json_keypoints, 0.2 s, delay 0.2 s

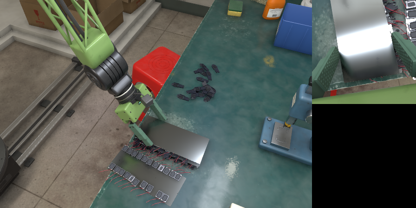R 990 174 30, 59 -7 -80, -12 -99 0, 92. Base. Camera 1133 -271 695, -20 62 -76, 95 31 0
{"arm": {"points": [918.5, 182.7, 126.4, 996.2, 229.5, 30.1, 983.1, 118.6, 30.3]}, "base": [0.0, 0.0, 0.000]}

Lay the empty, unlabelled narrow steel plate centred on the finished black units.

{"arm": {"points": [918.1, 182.6, 128.4, 996.8, 235.5, 32.2, 982.2, 112.4, 32.5]}, "base": [0.0, 0.1, 0.000]}
